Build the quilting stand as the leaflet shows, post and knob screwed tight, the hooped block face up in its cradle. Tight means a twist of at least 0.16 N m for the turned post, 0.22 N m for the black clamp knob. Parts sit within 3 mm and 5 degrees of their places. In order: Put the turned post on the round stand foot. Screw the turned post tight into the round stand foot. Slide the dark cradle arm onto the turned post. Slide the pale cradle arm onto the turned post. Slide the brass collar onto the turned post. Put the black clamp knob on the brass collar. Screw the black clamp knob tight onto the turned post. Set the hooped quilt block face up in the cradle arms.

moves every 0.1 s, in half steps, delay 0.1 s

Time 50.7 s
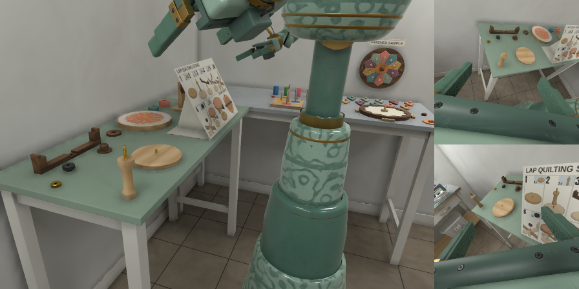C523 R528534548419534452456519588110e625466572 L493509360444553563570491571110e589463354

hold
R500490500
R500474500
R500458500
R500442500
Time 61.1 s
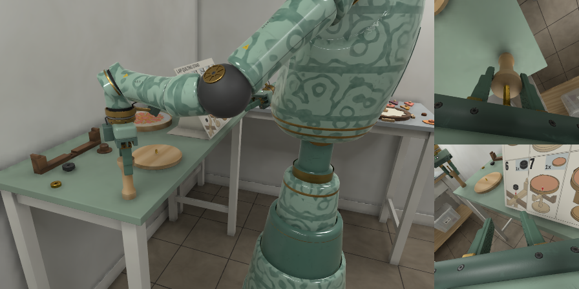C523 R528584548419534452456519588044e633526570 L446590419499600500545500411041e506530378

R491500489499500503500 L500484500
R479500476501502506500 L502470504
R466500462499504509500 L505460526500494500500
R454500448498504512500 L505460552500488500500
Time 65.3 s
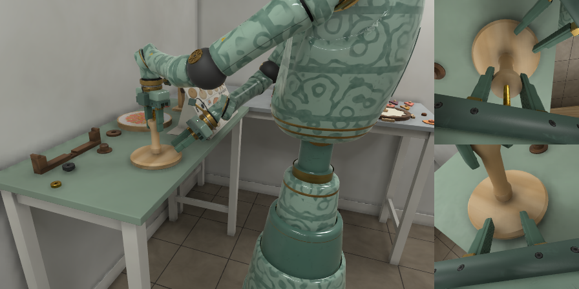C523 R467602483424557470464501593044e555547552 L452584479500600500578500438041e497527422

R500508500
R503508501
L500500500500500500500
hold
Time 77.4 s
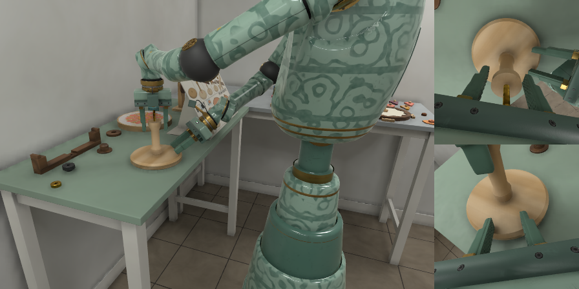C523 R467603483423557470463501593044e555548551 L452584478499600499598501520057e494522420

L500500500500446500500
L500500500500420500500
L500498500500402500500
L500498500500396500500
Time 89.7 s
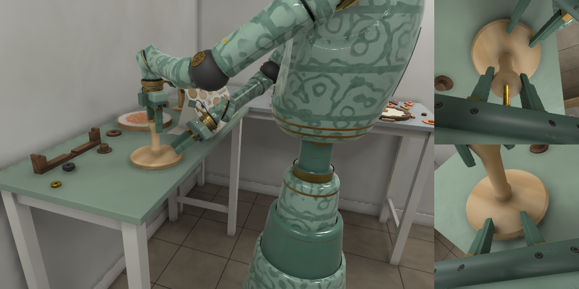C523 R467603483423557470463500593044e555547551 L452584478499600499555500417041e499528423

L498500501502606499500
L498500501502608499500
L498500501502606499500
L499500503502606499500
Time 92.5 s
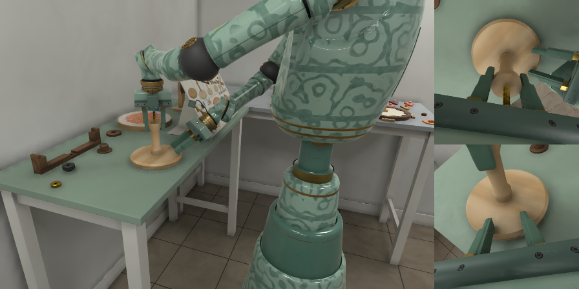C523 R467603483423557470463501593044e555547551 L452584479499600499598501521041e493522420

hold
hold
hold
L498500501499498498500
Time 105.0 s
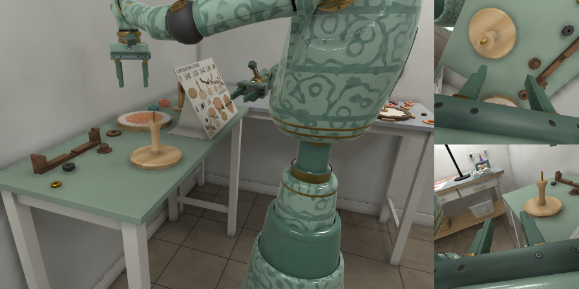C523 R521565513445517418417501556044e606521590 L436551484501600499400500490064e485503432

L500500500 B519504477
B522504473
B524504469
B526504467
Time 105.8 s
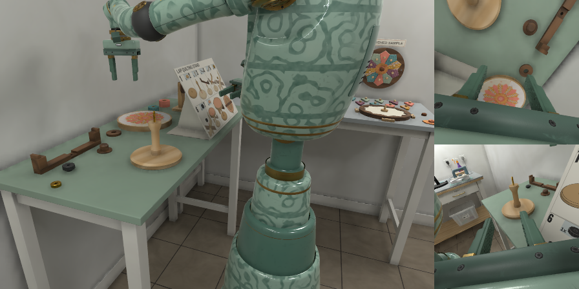C523 R509565526431517430429501570044e608521586 L421551513500600499400501509064e460503451

B530506463
B528505464
B527504466
B525504468
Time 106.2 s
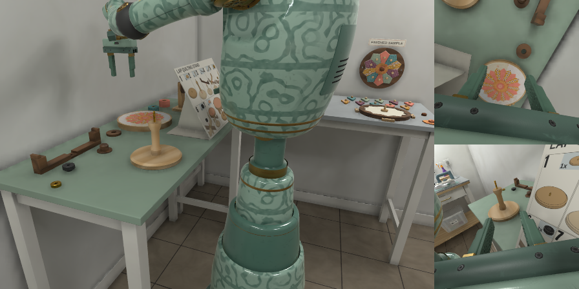C523 R503565535423517438437501578044e608521583 L414551532500600498402501520064e446503466

B523504471
B520504475
B517504479
R501498499 B513503483
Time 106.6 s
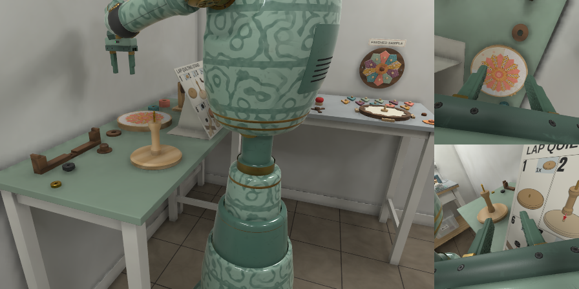C523 R500565542418517445444501583044e608521581 L410551547500600498404501528064e437503479

B509502488
B506501493
hold
hold
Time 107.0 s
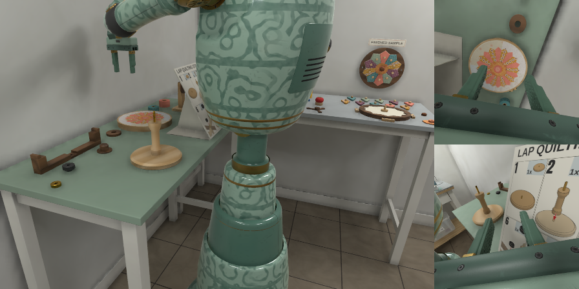C523 R498565544417517448447501585044e608521580 L409551552500600498405501531064e433503485

hold
hold
hold
L507492490500500500486
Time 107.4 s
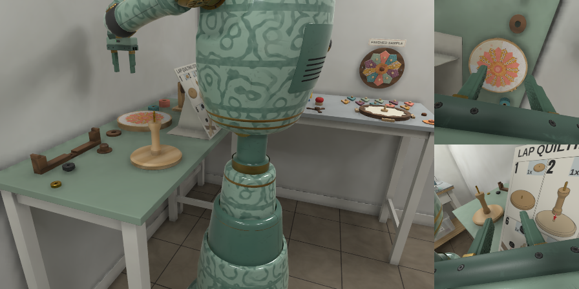C523 R499565544417517447447501585044e608521580 L409551552500600499405500531064e433503485

L516482476
L526470462
L533464451
L537462447
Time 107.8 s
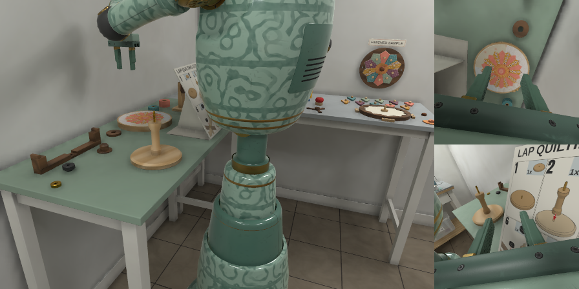C523 R499565544417517447447501585044e608521580 L413546546499600499405500531050e429506479

L535462449
L526470459
L518480471
L511490485
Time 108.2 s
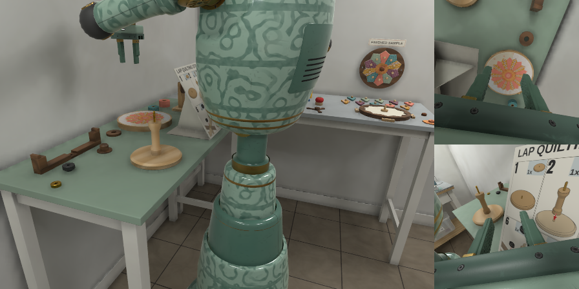C523 R499565544417517447447501585044e608521580 L419539536499600500405499531050e421504468

hold
hold
hold
hold
L501508496500490494500
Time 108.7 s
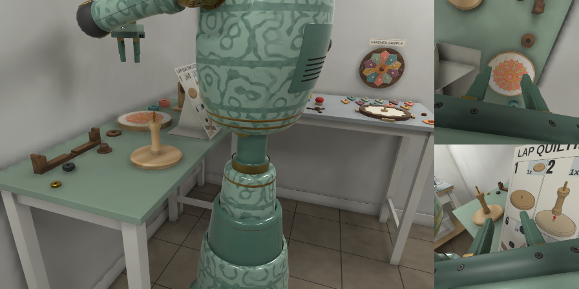C523 R499565544417517447447501585044e608521580 L420538535500600499405500531050e420503466

L499528486500468482500
L496552472498436466500
L492574458495404452500e497550441
L486588450490376442500e501562421
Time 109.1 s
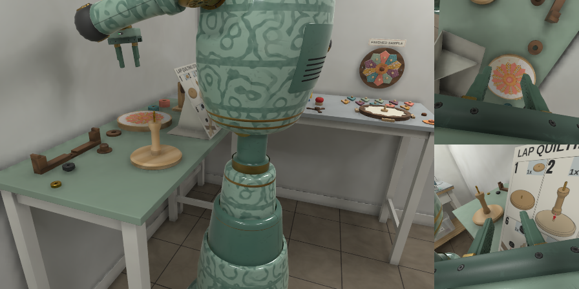C523 R499565544417517447447501585044e608521580 L420545532514599500401514506050e420506462

L471598442481354434500e506562403
L450600430474340431500e510554390
L426600418468334431500e516546383
L405598402464336435500e521536384
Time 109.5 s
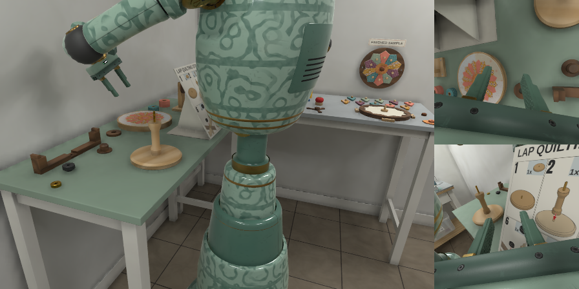C523 R499565544417517447447501585044e608521580 L413566520548584525463545419050e421519442

L395592387467348441500
L397578381472366451500
L410560387477392463500
L433540410485422475500
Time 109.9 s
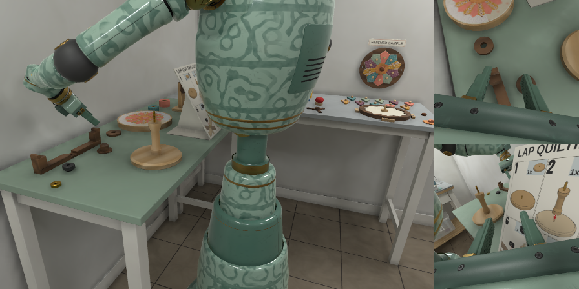C523 R498565544417517447447501585044e608521580 L392585496535574558575515436050e425524419

L462522447492456488500
L486508480497482497500
L497500497
hold
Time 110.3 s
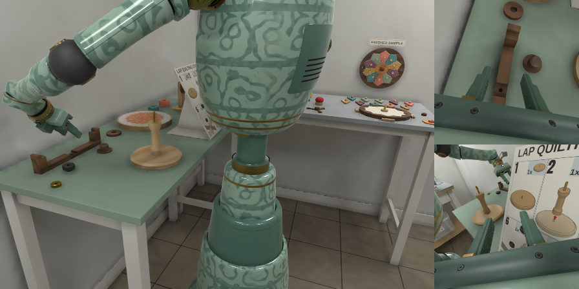C523 R499565544417517447447501585044e608521580 L382591483520575564595501469050e428524411

L500500500500502500500
L501502501
L502510504
L503522508
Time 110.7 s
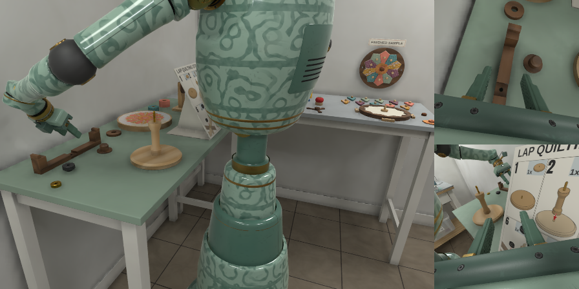C523 R499565544417517447447501585044e608521580 L382592483520575563595501469050e428524411

L505538512
L507548517499502499500
L505546515
L505540510
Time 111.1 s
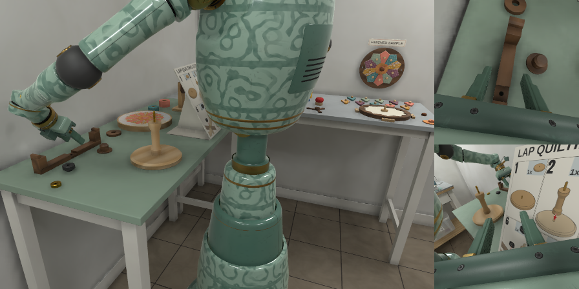C523 R499565544417517448447501585044e608521580 L383601486522575563595500468050e428529420

L503532505
L502524504
L500512503
hold
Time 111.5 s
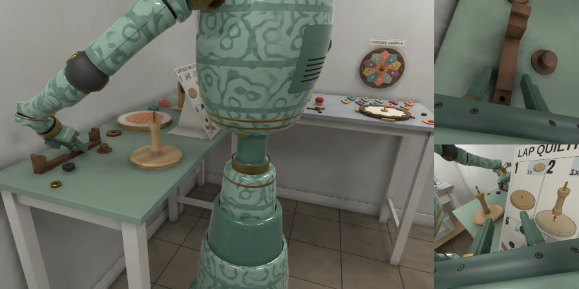C523 R499565544417517447447501585044e608521580 L384607487522575563595500468050e429531425

hold
hold
L501500499500500500460
L500500500500500500460
L500500500500500500460
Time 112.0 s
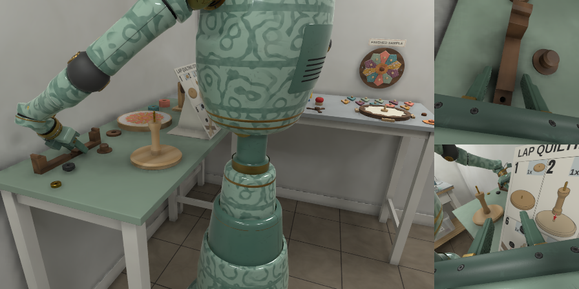C523 R499565544417517447447501585044e608521580 L384607487521575563595500468044e429531425

L500498500500500500490
R500496500 L500496500500500500490
R500484500 L500486500500500500490
R501468499 L501474501
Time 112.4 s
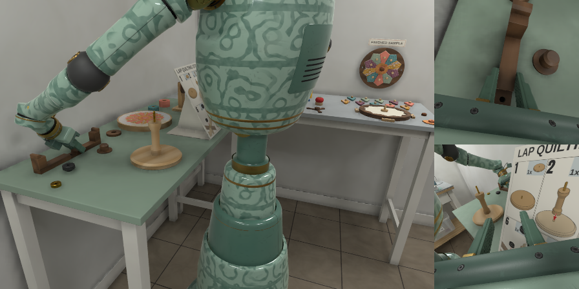C523 R498565544417517447447501585044e608521580 L384607487522575563595500468027e429531425

R501450499 L506460505
R500440500 L512446514
R500448500 L521440527
R501464499 L532440537
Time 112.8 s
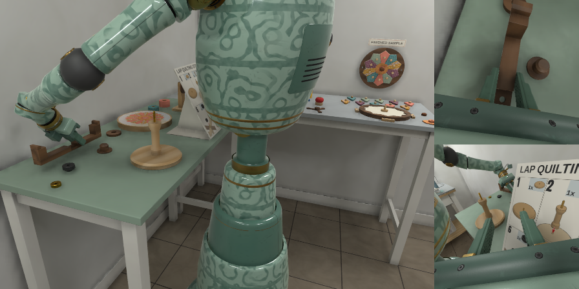C523 R498555544417517448447501585044e609514584 L385599489521575563595500468027e428528418

R501480499 L533448538
L527456533
L518468525
R500500500 L512478516
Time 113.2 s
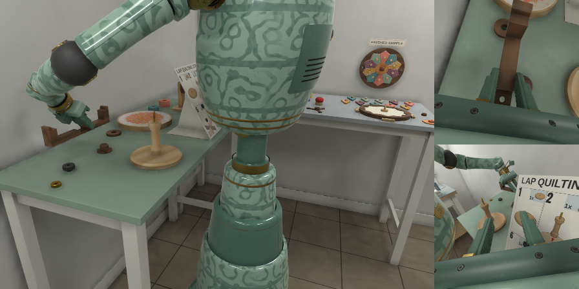C523 R499550544417517448447501585044e610511585 L391587497521575563595500468027e427524412

L506488508
hold
hold
hold
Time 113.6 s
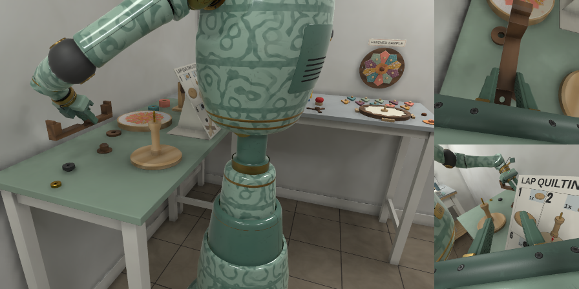C523 R499550544417517448447501585044e610511585 L393585499521575563595500468027e427523412

B500497501
B500491504
B500484508
B500478510
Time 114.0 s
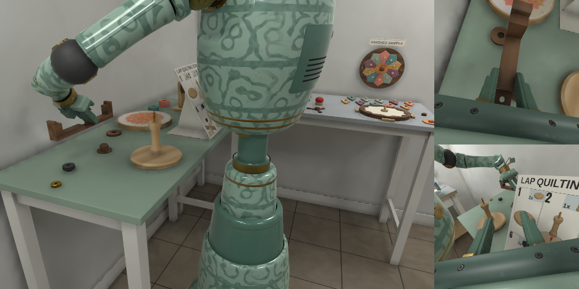C523 R499550545417517447446501584044e610511587 L394585499521575563595500469027e428523413

B501473512
B501468515
L501498501 B501463518
B501458520
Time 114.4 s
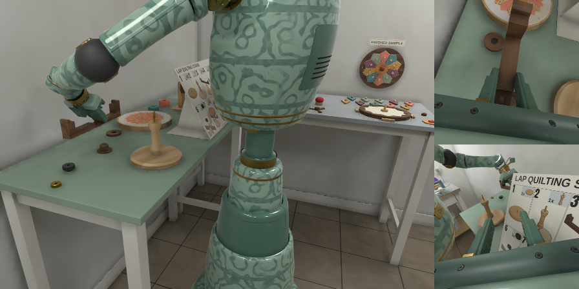C523 R504550555419517443443501582044e613511599 L401585504518575564596500473027e438523418

B501454522
B501450523
B502448524
B502447525
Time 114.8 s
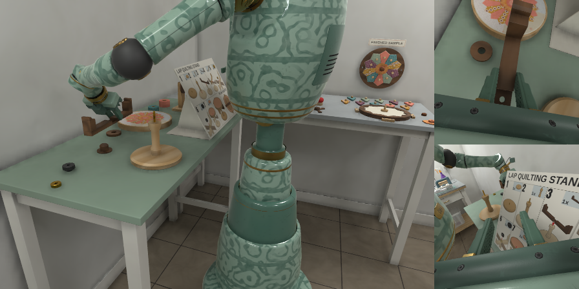C523 R512550570423517438437501578044e616511620 L412585512514575565598500480027e454523428

B502446525
B501446525
B501446525
B502447525
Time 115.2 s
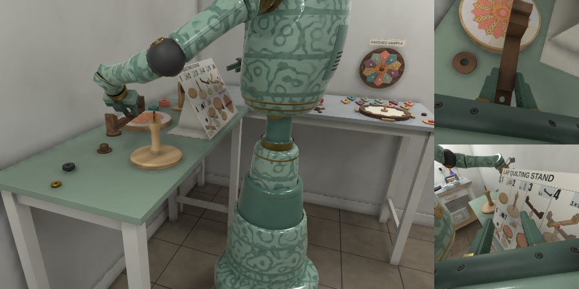C523 R518550587428517432431501573044e619511646 L424585522508575566599500487027e472523442

B502449524
B501452522
B501456521
B501459519
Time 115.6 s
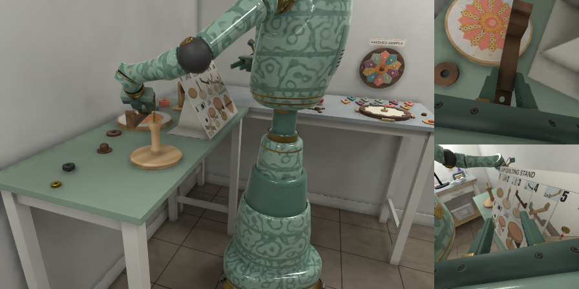C523 R523550604433517427426501568044e620511670 L433585533504575566600500494027e488523456

B501464517
L499500498 B501469514
B500475512
B500481509
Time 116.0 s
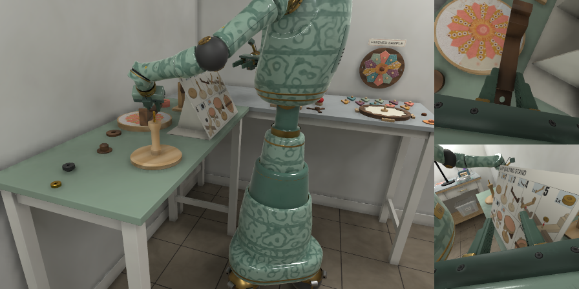C523 R526550616437517424423501564044e619511688 L440585540500575566600500499027e498523467

B500487506
B500493503
hold
hold
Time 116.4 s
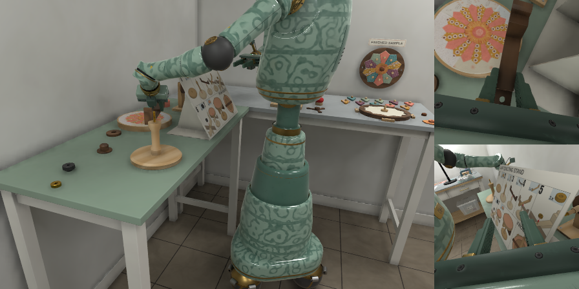C523 R527550620438517423422501563044e618511694 L442585542499575566600500501027e502523471

hold
hold
hold
L502492487500502500500
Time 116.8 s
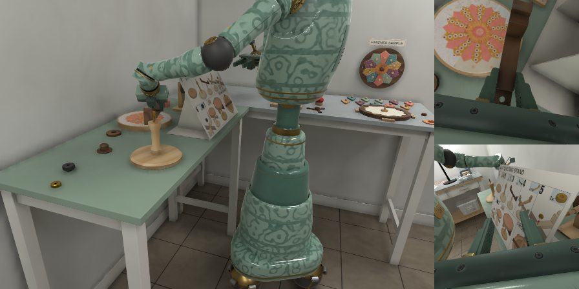C523 R527550619438517423422501563044e618511694 L442585542499575566600500501027e502523471

L503482473500506500500
L506472458500510500500
L507466443500514500500
L511458430500518500500
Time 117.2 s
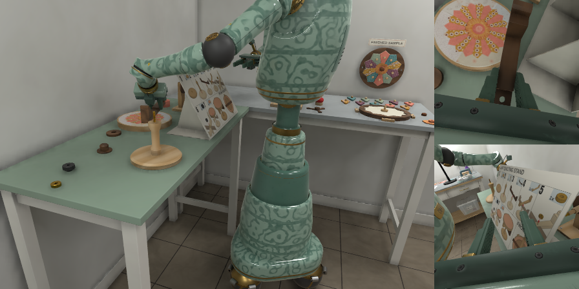C523 R527550619438517423422501563044e618511694 L443580535503575566600500495027e503521468

L514454422500520500500
L514452417500520500500
L515454416500520500500
L519454414499520498500
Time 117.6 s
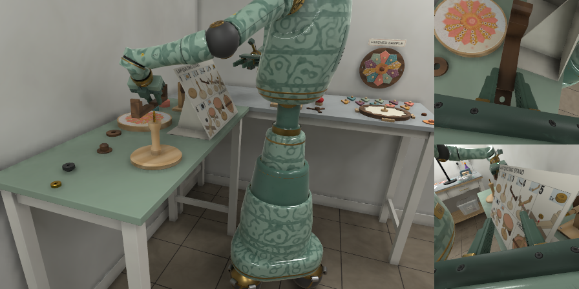C523 R527550619438517423422501563044e618511694 L446571518512575565598501481027e505513460

L521456413499520498500
L523458414500522500500
L525464417500520500500
L529486429499514498500
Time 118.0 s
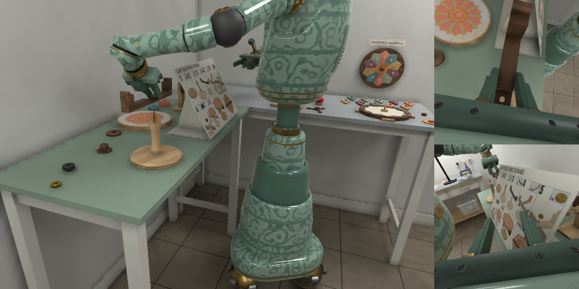C523 R527550619438517423422501563044e618511694 L450561499522575562594500466027e508505454

L531508444499510498500
L525518463
L518518479500502500500
L510510492
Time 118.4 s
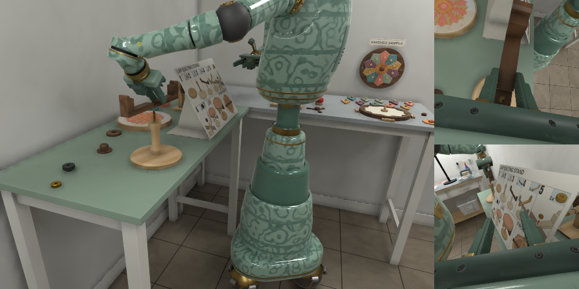C523 R527550619438517423422501563044e618511694 L456564488526575560592500460027e511502450

L503502498
hold
hold
L499502498
L499504498
